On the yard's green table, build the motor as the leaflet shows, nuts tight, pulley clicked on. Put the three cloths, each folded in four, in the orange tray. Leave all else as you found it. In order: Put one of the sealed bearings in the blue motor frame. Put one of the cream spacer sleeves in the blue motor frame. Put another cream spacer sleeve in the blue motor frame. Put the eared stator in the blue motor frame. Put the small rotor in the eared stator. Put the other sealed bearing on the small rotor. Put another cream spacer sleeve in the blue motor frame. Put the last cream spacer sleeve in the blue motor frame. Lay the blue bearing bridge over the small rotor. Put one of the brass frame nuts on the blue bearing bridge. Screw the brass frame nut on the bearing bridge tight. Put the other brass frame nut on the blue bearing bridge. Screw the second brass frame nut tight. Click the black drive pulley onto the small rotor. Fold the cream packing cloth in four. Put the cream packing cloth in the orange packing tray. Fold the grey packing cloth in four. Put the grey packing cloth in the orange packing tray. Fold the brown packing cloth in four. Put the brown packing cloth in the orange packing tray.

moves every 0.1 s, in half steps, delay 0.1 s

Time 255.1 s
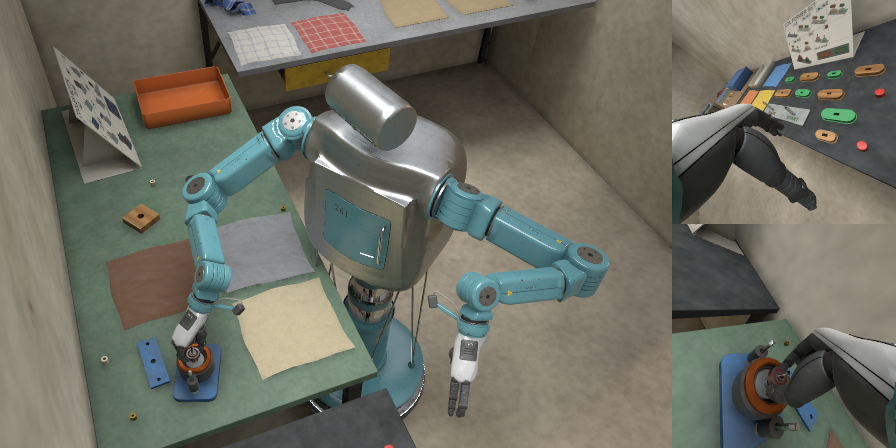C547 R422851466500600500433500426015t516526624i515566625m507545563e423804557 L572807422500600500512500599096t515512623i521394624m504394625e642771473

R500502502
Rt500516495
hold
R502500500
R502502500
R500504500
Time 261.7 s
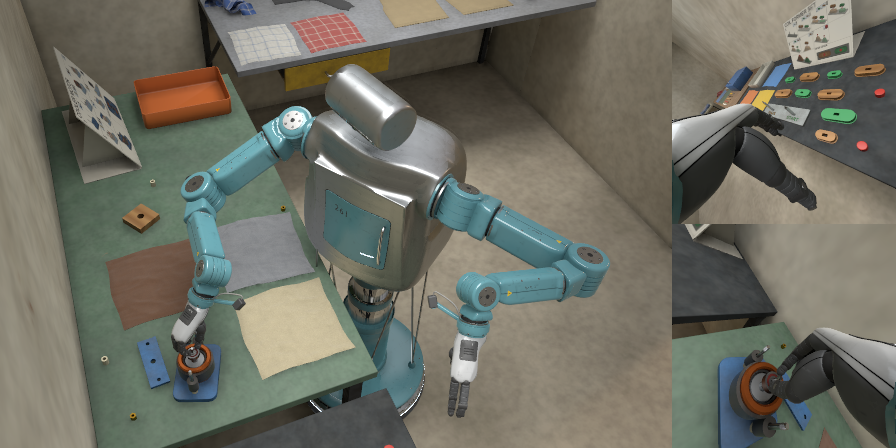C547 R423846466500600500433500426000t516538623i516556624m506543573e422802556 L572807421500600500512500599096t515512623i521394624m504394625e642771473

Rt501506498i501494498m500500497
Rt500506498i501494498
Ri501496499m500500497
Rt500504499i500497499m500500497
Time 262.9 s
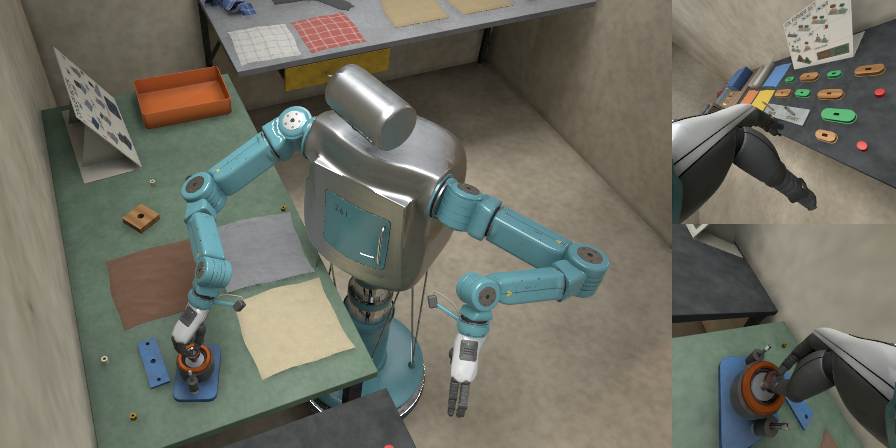C547 R423847466500600501433500426000t516536623i516558624m506544570e423803556 L572807421500600500512500599096t515512623i521394624m504394625e642771473

Rt500497500i500502500m500500501
Rt500496501i499504501m500500502
R500502500t500496501i499504501m500500502
R500508500t500497501i499504501m500500502
R500512500m500500502
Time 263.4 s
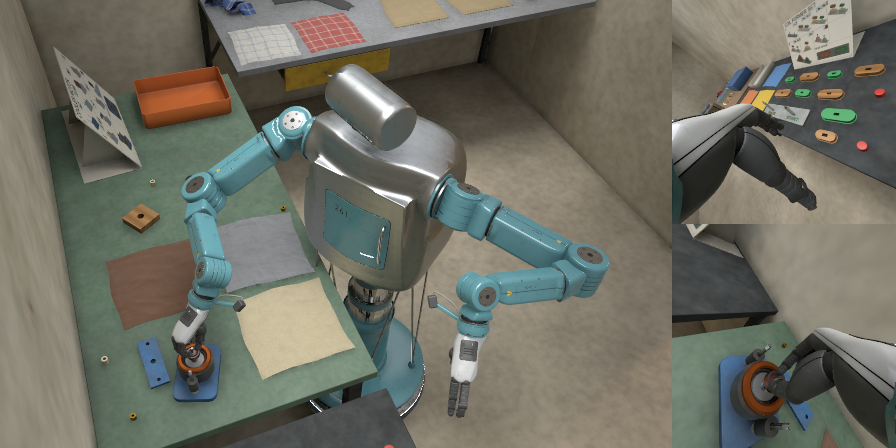C547 R423848466500600500433500426006t515532624i516561625m506544572e423803556 L572807421500600500512500599096t515512623i521394624m504394625e642771473

R500516500t500498500
R500516502
R500518502i500502500
hold
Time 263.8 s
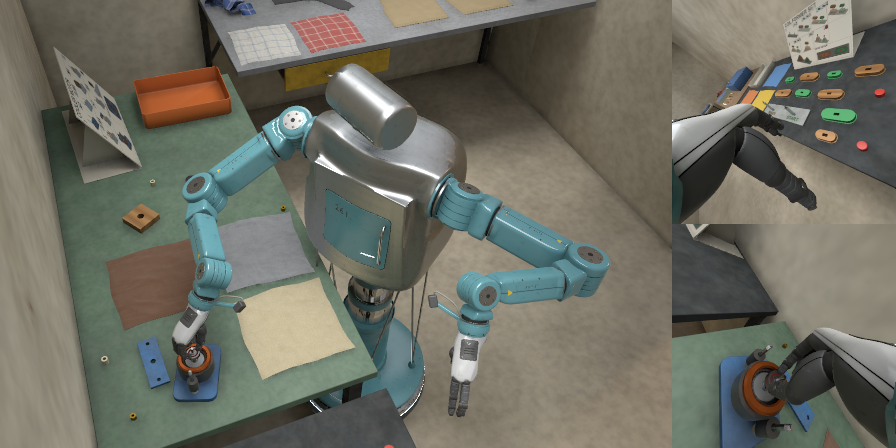C547 R423848466500600500433500426007t515531624i516562625m506544574e423803556 L572806422500600500512500599096t515512623i521394624m504394625e642771473

Ri499503501
Rt500498500
Rt500502500i500501500
Rt501507499i501495499m500500497
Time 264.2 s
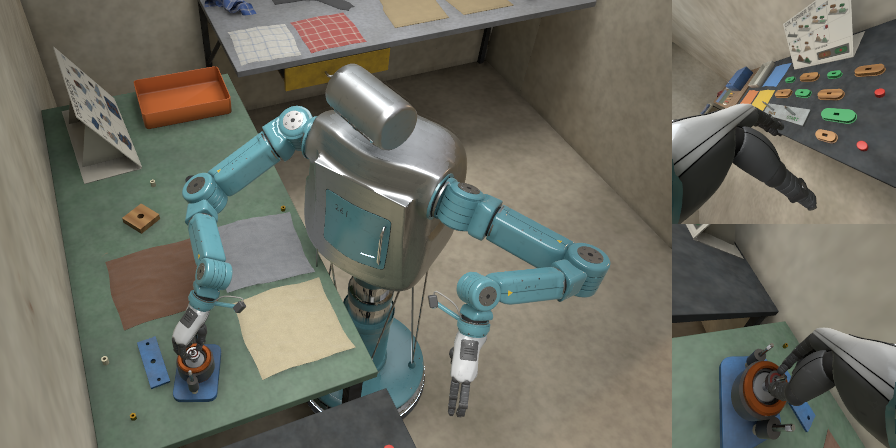C547 R423849466500600500433500426007t515531624i515562625m506544574e423803556 L572807422500600500512500599096t515512623i521394624m504394625e642771473

R499518504t501510498i501493498
Ri501492498m500500497
Rt501507498i501494498m500500497
Rt500505499i500496499m500500497
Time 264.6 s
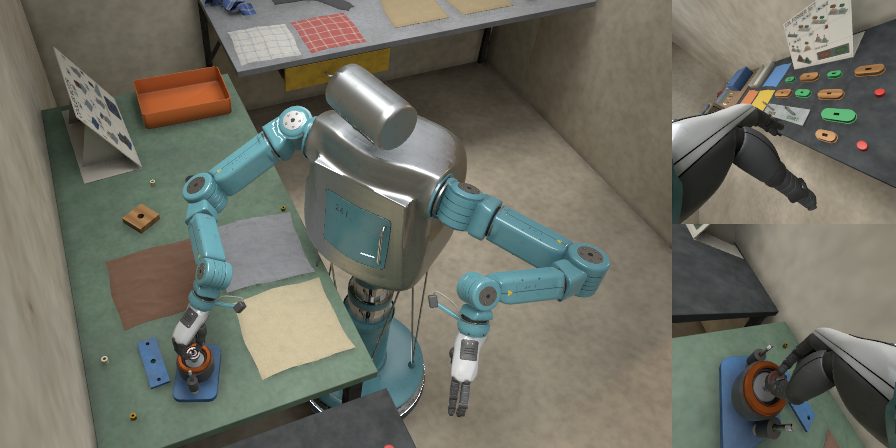C547 R423849466500600499433499426006t515532624i516562625m506544571e423803556 L572807422500600500512500599096t515512623i521394624m504394625e642771473

Rt500503499i500498499m500500497
Rt500502500i500499500m500500497
hold
Rt500504499i500497499m500500499
Rm500500499
Rt500503500i500498500
R498520502t501509498i501492498m500500501
R498526502t502519494i503482494m500500501
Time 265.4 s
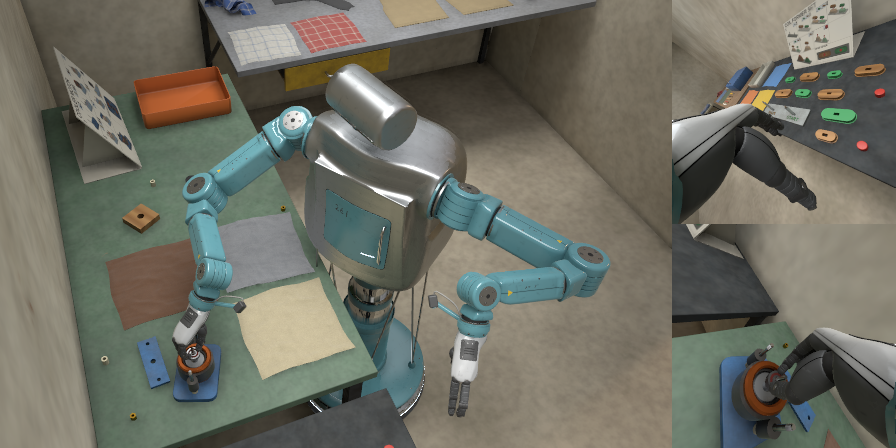C547 R423849466500600499433499426006t515532624i515562625m507544566e423804556 L572807422500600500512500599096t515512623i521394624m504394625e642771473

R499530504t503526489i504476490m500500499
R499532504t503524490i504478491m500500497
R499534504t503522492i502480492
Rt504521492m500501498
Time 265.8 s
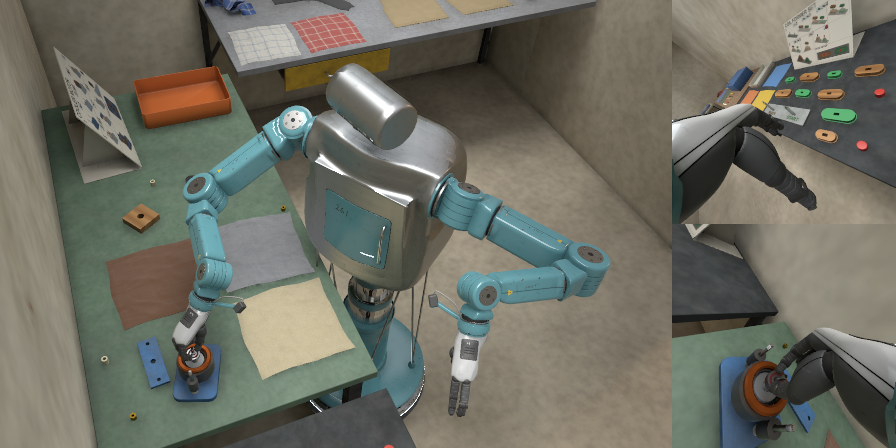C547 R423849466500600499433499426005t513533624i518561625m507544565e423804556 L572806422500600500512500599096t515512623i521394624m504394625e642771473

R497534506t505521493i502481493
R497536506t504519494i503483494m500501499
Rt504517495i502486495
R499536506t504515495i502487496
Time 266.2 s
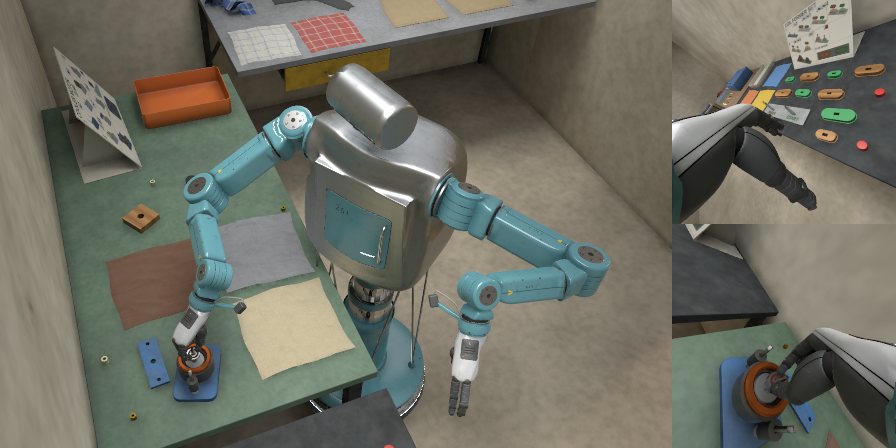C547 R423849465500600499433499426006t513532624i516561624m507545563e423804556 L572806422500600500512500599096t515512623i521394624m504394625e642771473

R499536506t503514495i501489496
Rt504514496
R499536506t504516495i502487495
Rt504521493i503482494
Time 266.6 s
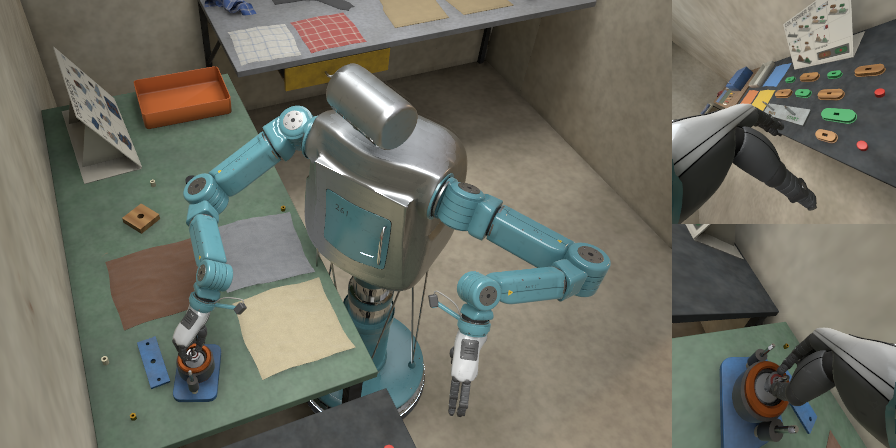C547 R423850465499600499433499426007t513532624i516561624m507545563e423804556 L572806422500600500512500599096t515512623i521394624m504394625e642771473

R499536506t505524491i504480492
R499536506t505526490i503478491
R499536506t505525491
hold
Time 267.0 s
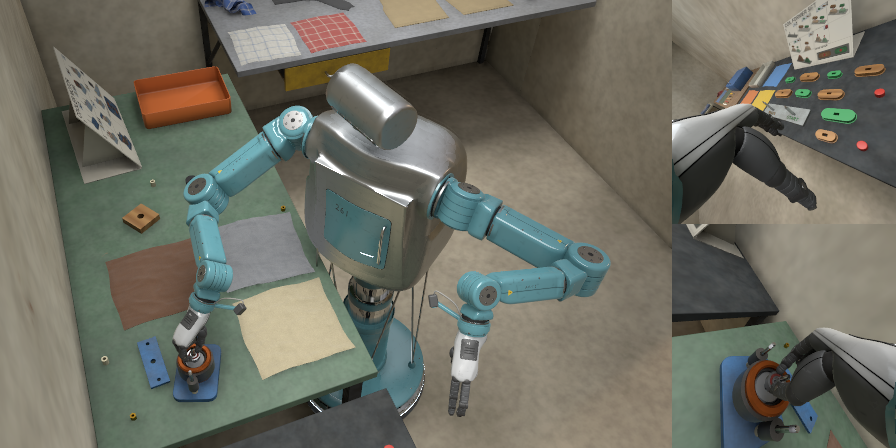C547 R423850465500600499433499426006t512532624i516561624m507545563e424804556 L572806422500600500512500599096t515512623i521394624m504394625e642771473

R499534508t505524491i503480492
R499536508t505521493i503483494
Rt505519494i503485495
R499536506t504517495i502486496
R499538506t504516495i502488496
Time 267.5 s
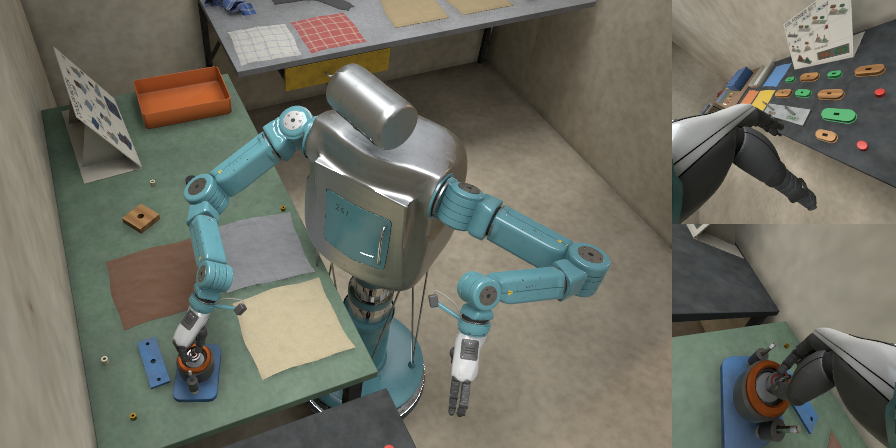C547 R423851465499600499433499426006t513532624i516561624m507545563e424805556 L572806422500600500512500599096t515512623i521394624m504394625e642771473

Rt504515496
Rt504514496i502489496
hold
R499534506t504516495i502488496
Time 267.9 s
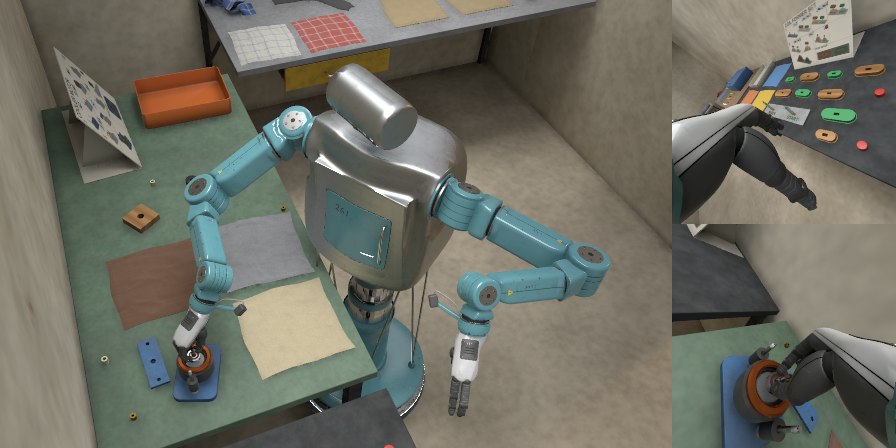C547 R423851465499600499433499426006t513531624i516560624m507545563e424805556 L572806422500600500512500599096t515512623i521394624m504394625e642771473

Rt504518494i502485495
Rt504520493i502484494
R499534506t505521493i502483494
R499536506
R499540506
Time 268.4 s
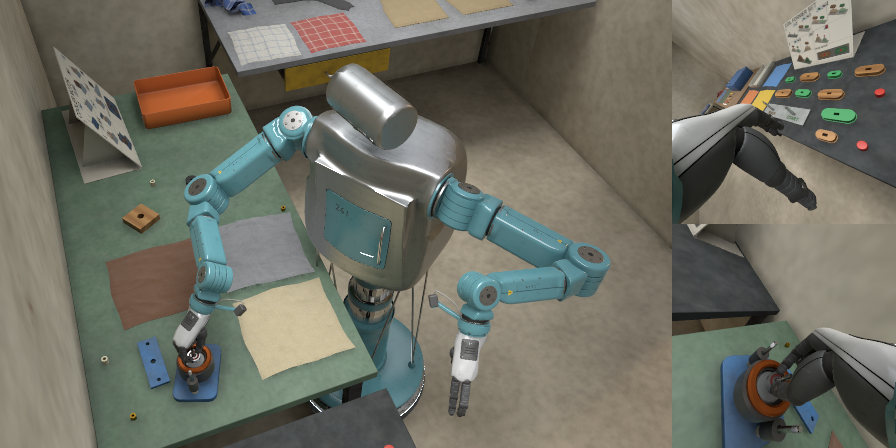C547 R423851465500600499433499426006t513532624i517560624m507545563e424805556 L572806422500600500512500599096t515512623i521394624m504394625e642771473

Rt505520493i502484494
R499542506
Rt504519494i501485494
hold
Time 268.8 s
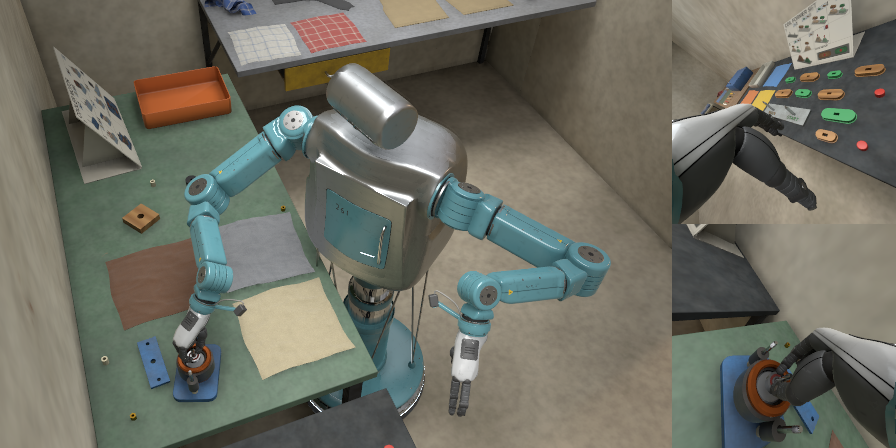C547 R423852465499600498433498426006t513531624i517560624m507545563e424805556 L572806422500600500512500599096t515512623i521394624m504394625e642771473

hold
R499544508
hold
hold
hold
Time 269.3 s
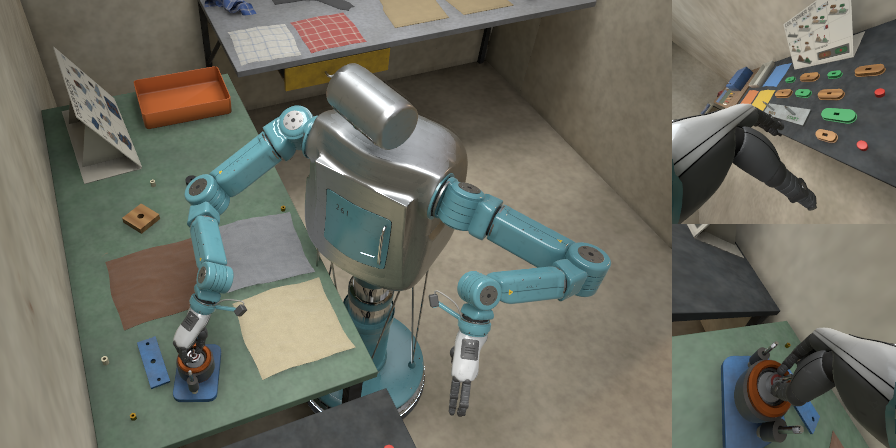C547 R423852465500600498433498426006t511531624i516561624m507545563e424805556 L572806422500600500512500599096t515512623i521394624m504394625e642771473

Rt506520493i503484494
hold
hold
Rt505522493i502482493
R499542506t506523492i503480492
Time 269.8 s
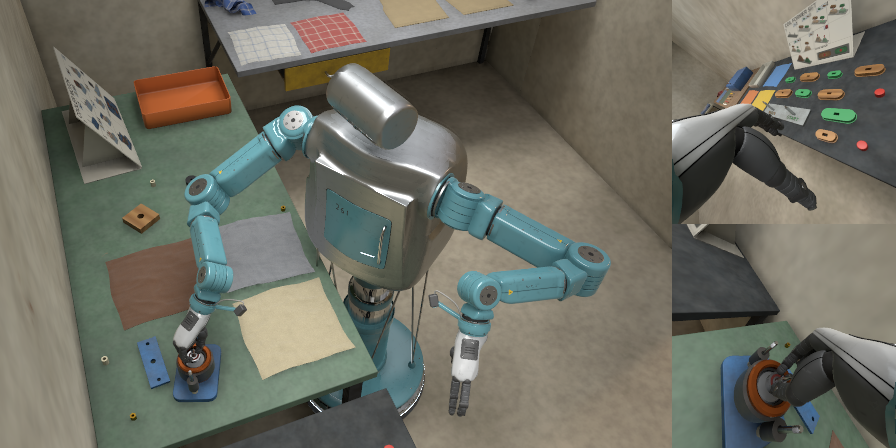C547 R423852465500600498433498426006t512531623i516561624m507545563e424805556 L572806422500600500512500599096t515512623i521394624m504394625e642771473

Rt505524491
Rt506523492
R499538508t505520493i502483494
R499528508t504509498i500494498m500499505
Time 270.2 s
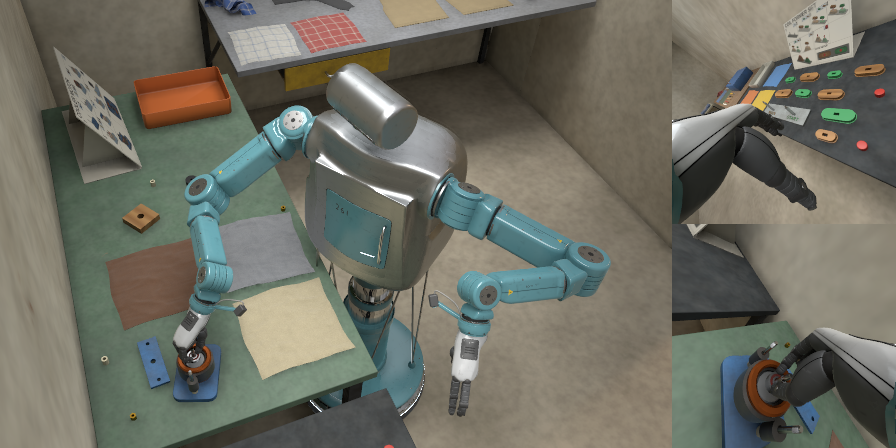C547 R423852465499600498433499426006t512532623i517560624m507545563e424805556 L572806422500600500512500599096t515512623i521394624m504394625e642771473

R499518508t503495500i498506500m500499508
R497506508t503490501i498510501m499501507
R497492508t503489501i498512501m500500503
R499476504t501488501i498510501m500500502
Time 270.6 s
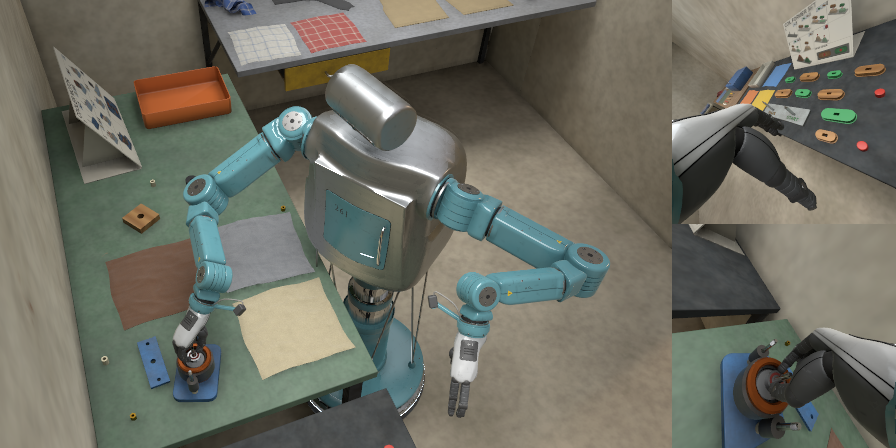C547 R423851467500600501433500426017t515525624i515569625m506545571e423805557 L572807421500600500512500599096t515512623i521394624m504394625e642772473

R500462500t500496501i499503501m500500502
R500462498t499500500i500499500
R498468498m500500502
R500474500
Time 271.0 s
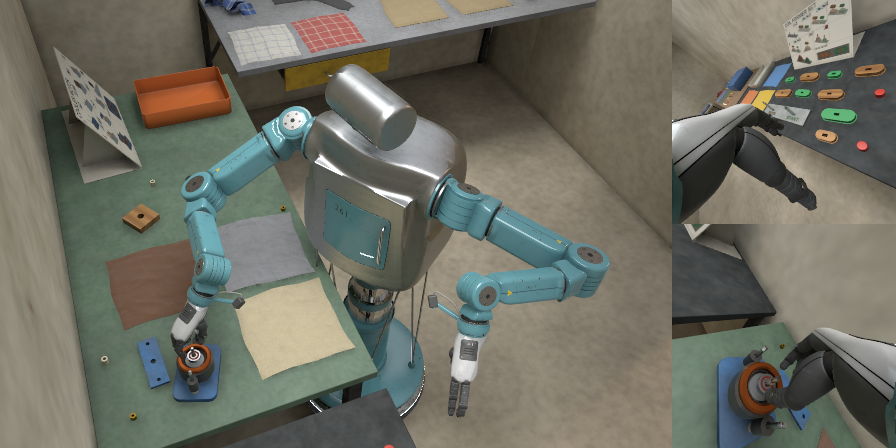C547 R423843466500600500433500426022t515521624i515572625m506545572e422802556 L572806421500600500512500599096t515512623i521394624m504394625e642771473

R500484500t500501500
Rm500499501
hold
hold
hold
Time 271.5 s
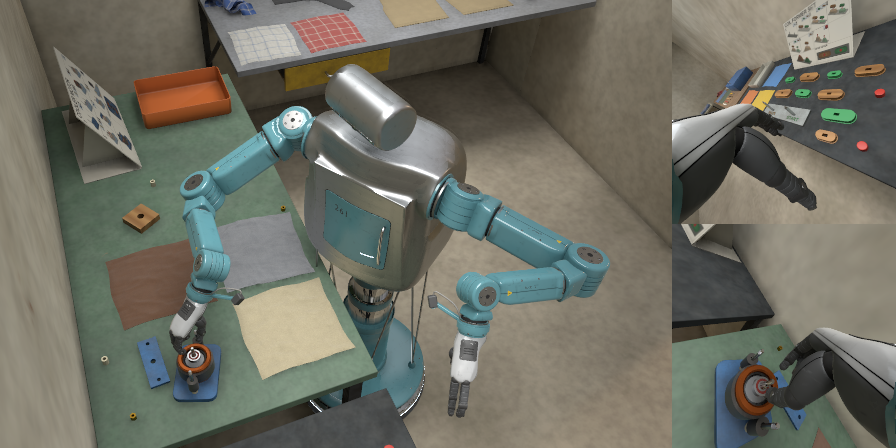C547 R423841466500600500433500426020t515522624i515572625m507543574e422801556 L572806421500600500512500599096t515512623i521394624m504394625e642771473

R498496510t500499500i500501500
R495490519500504500500
R489486531500506500500
R487484541500508500500
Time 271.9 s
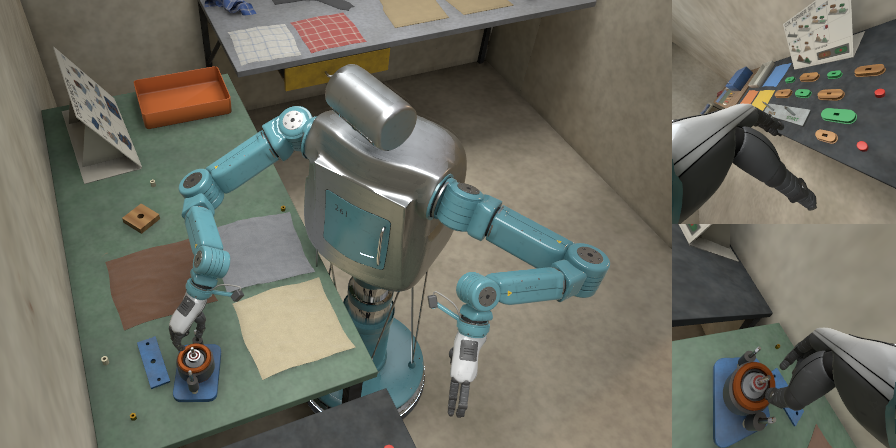C547 R421839470500600500431500428021t515522624i515572625m507543574e420801559 L572806421500600500512500599096t515512623i521394624m504394625e642771473

R483484554500510498500e477490545
R479488568500512498500
R473494579500514500500
R470500588502516500500
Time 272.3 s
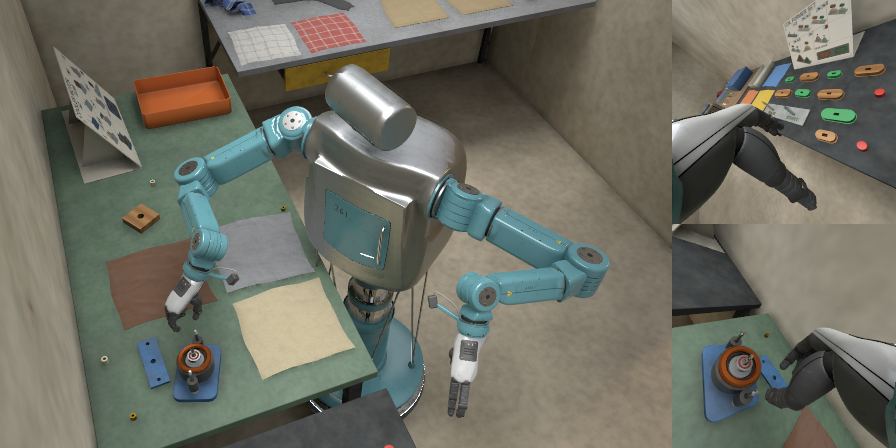C547 R418837482500600500426500433021t515522624i515573625m507543574e417799567 L572807421500600500512500599096t515512623i521394624m504394625e642772473

R467502594502518500500
R469506594500518500500
R469508594500518498500
R467510594502516498500e494472588
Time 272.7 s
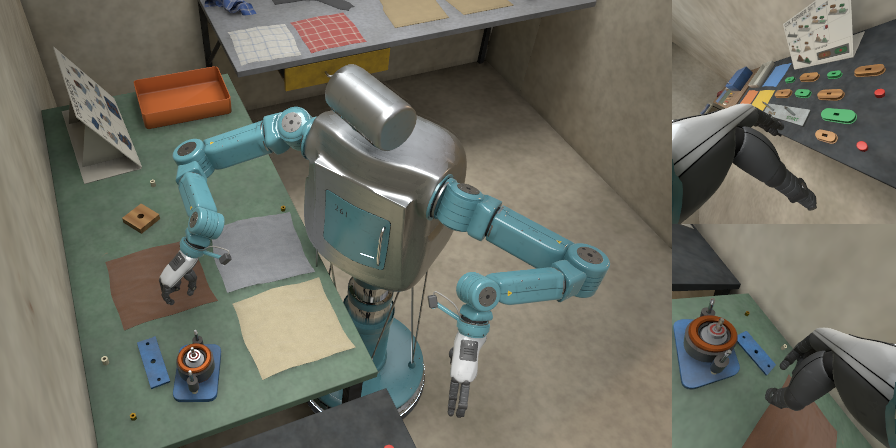C547 R411837501500600500418500443021t515521624i515573625m507543574e413798584 L572807421500600500512500599096t515512623i521394624m504394625e642772473

R467510592502516500500e496464587
R467510592500518500500
R467508592500518500500
R467508594500516500500
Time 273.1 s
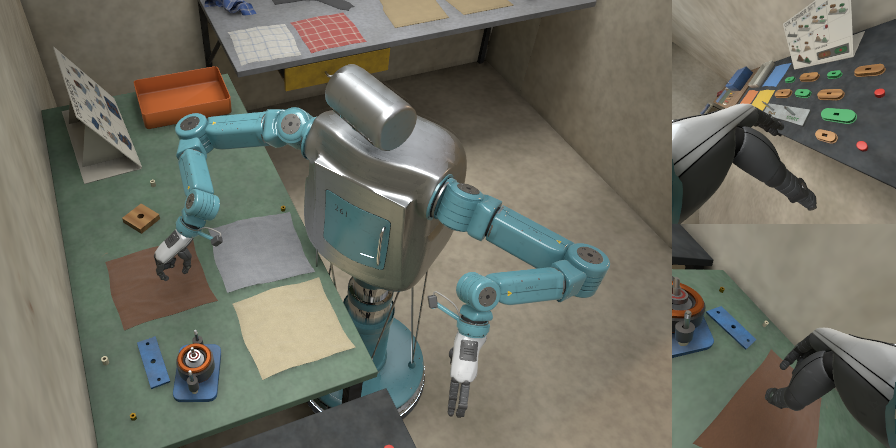C547 R403839524500600500411500455021t515521624i515573625m507543574e413789608 L572807421500600500512500599096t515512623i521394624m504394625e642772473

R469508594502516500500
R467508592502518500500
R467508592500518498500
R467508594500516498500
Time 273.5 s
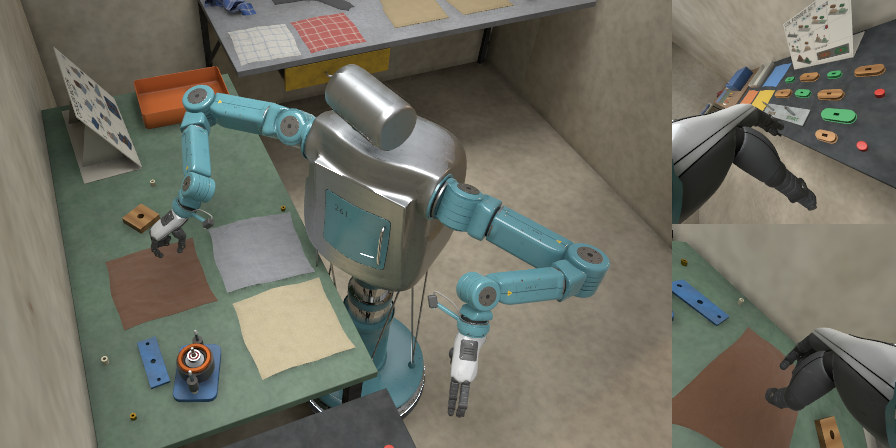C547 R396841544500600500406500467021t515521624i515573625m507543574e417776624 L572807421500600500512500599096t515512623i521394624m504394625e642772473

R469508594500516500500
R469508594500518500500
R467508594500518500500
R467508592500518500500
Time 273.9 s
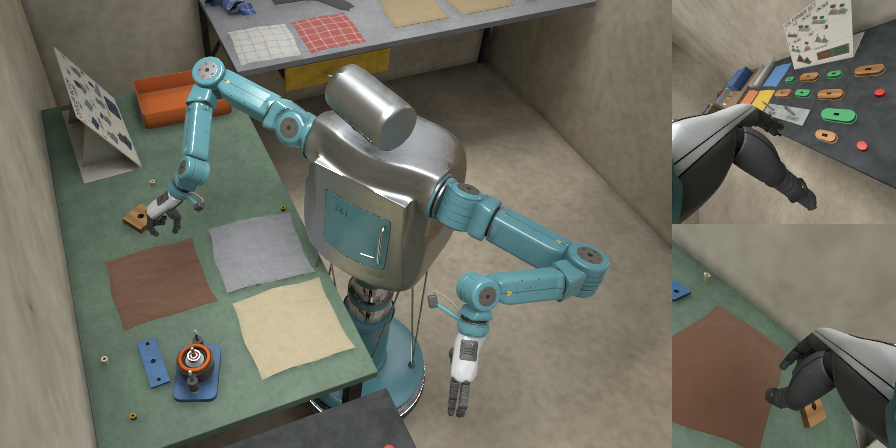C547 R390843561501600500403500478021t515521624i515573625m507543574e422765632 L572807421500600500512500599096t515512623i521394624m504394625e642772473

R467510592502516500500
R467508594502516500500
R467508594500518500500e531470523
R467508594500518500500e527476519
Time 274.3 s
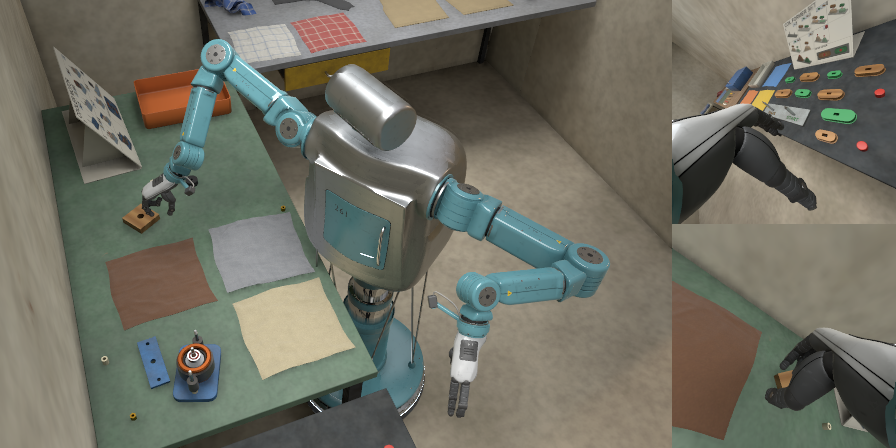C547 R383844581500600500401501490021t515521624i515573625m507543574e429753638 L572807421500600500512500599096t515512623i521394624m504394625e642772473

R467508594500516500500
R469508594500516500500
R469508592500518500500
R467510592502518500500
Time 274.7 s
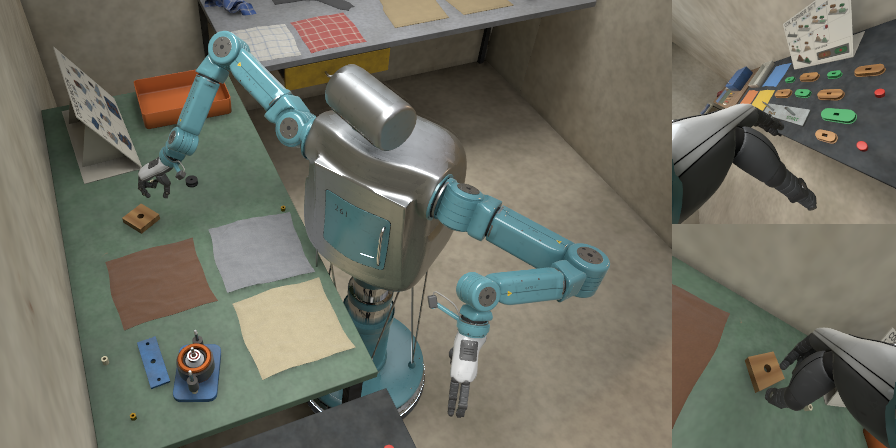C547 R376846601501600499400501502021t515522624i515573625m507543574e435748641 L572807421500600500512500599096t515512623i521394624m504394625e642772473

R467514592502518500500
R467518592500518500500
R468526588500516500500
R468536584500516500500
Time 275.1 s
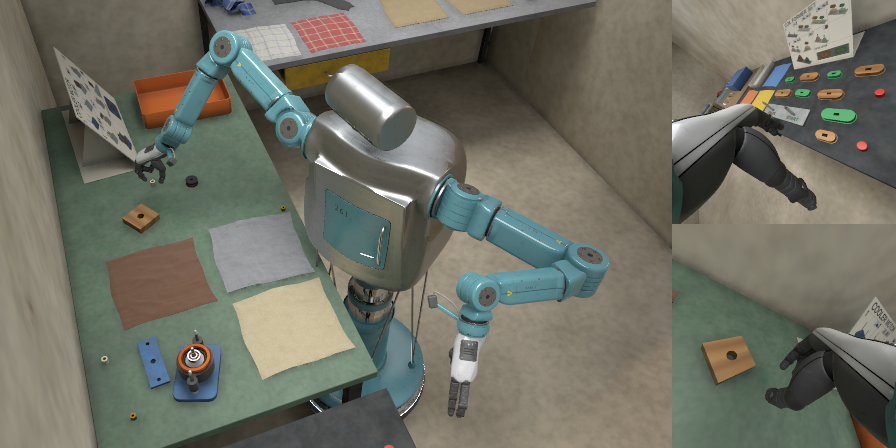C547 R369849621501600499401501516021t515522624i515573625m507543574e436748642 L572807421500600500512500599096t515512623i521394624m504394625e642772473

R473544571502516500500
R479544557502514502500
R483542544500510502500
R486536536500508500500
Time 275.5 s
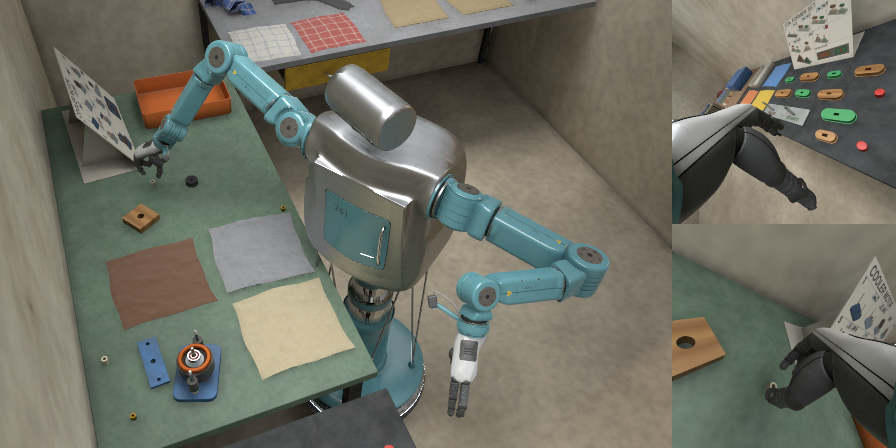C547 R363859636500600499404500527021t515522624i515573625m507543574e432756641 L572807421500600500512500599096t515512623i521394624m504394625e642772473

R490528525502508500500
R493520517
R494510509500502500500
hold
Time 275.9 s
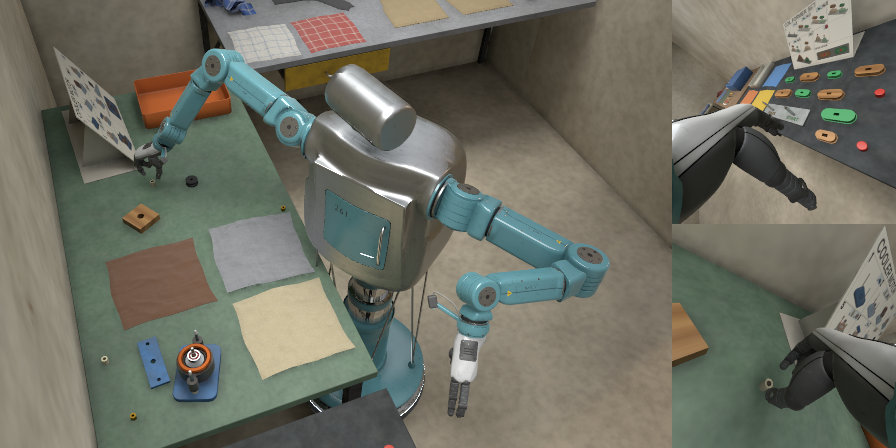C547 R361864640500600500405500530021t515521624i515573625m507543574e430760640 L572807421500600500512500599096t515512623i521394624m504394625e642772473

hold
hold
R502508500t500501500
R502516500t501509499i501492499m500500499
R500524500t500502500i500498500m499500500
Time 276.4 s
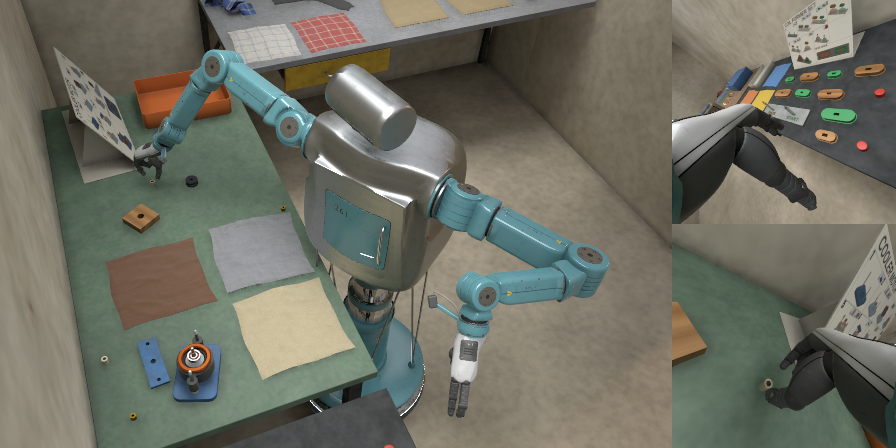C547 R361865641501600500405501530021t515522624i515573625m507543574e429760640 L572807421500600500512500599096t515512623i521394624m504394625e642772473

R500526502t501506499i501494499
R500526500t501516496i502485496m500500498
R500522500t500503500i500497500m501500500
R500518500t499494501i499505501m500500501
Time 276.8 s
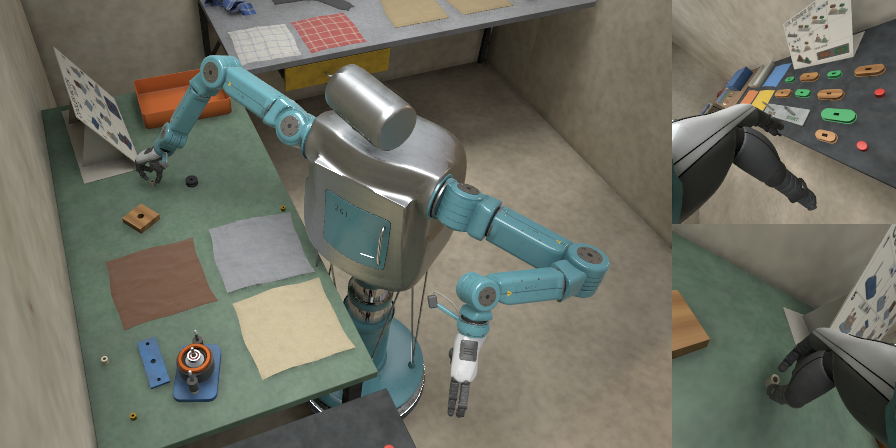C547 R361870641501600500405501530003t516534622i517561623m506543573e428765639 L572807421500600500512500599096t515512623i521394624m504394625e642772473

R500516500t499489502i498510502
Ri499506501
Rt500498501i500502501
hold
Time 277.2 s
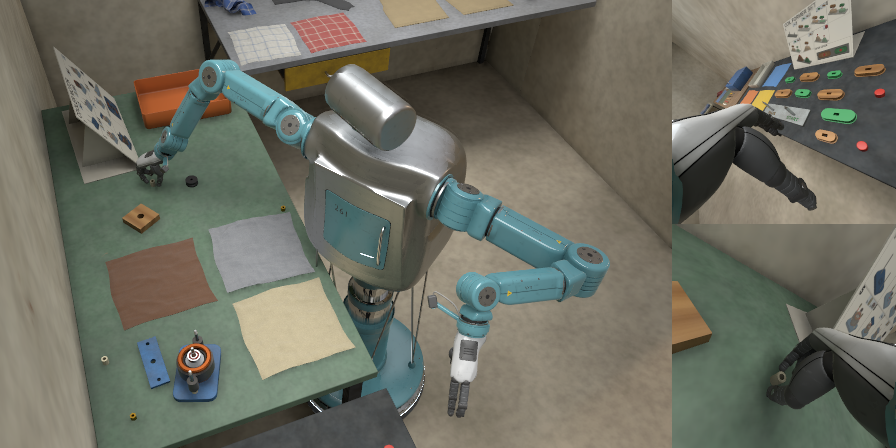C547 R361873641501600500405501530017t515524624i515570625m506543574e427767638 L571807421500600500512500599096t515512623i521394624m504394625e642772473

Rt500501500i500499500
Rt500505500i499496500
Rt500507500i499494500
Ri500494500
Rt500505500i501493500
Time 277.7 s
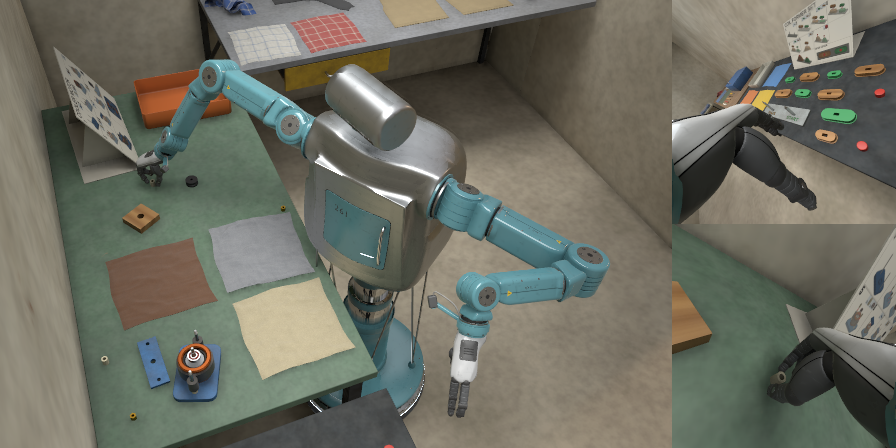C547 R361873641500600500405501530009t515530625i515565626m506543574e427767638 L572807421500600500512500599096t515512623i521394624m504394625e642772473

Rt500505500i501493500
Rt500505500i501493500
Rt500501499i500496499
Rt501506498i501494498m500500499
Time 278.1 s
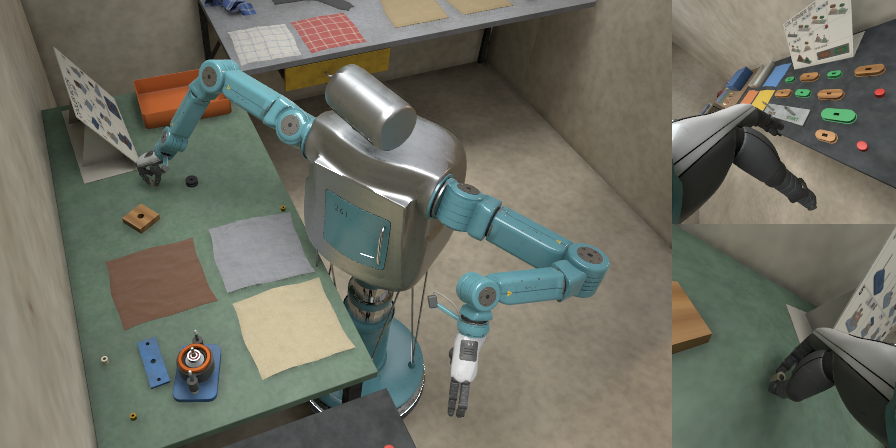C547 R361873641500600500405501530004t515533625i516560627m506543574e427767638 L572807421500600500512500599096t515512623i521394624m504394625e642772473

Rt501511496i501489496m500500497
Rt502515495i502487495
Rm500500497
Rt501510497i501491497m500500497
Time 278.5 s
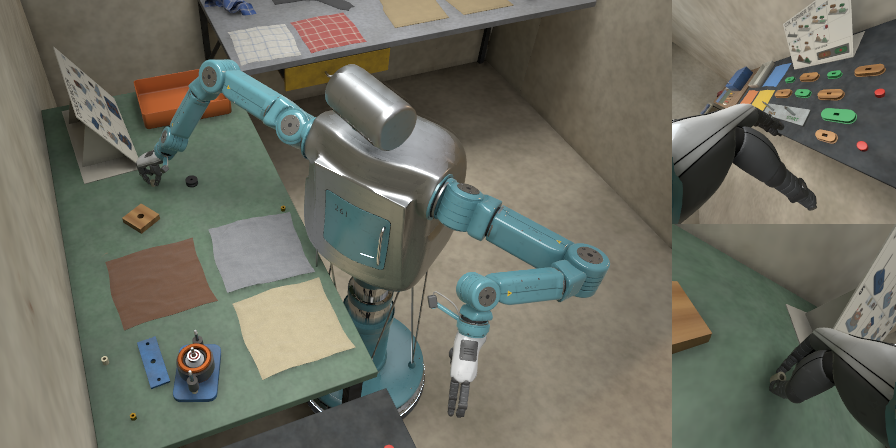C547 R361873641501600500405501530002t515534624i516558625m506544572e427767638 L572807421500600500512500599096t515512623i521394624m504394625e642772473

Rt501506499i501494499m500500497
Ri501494498m500500497
Rm500500497
Rt501507498m500500497
R500492500
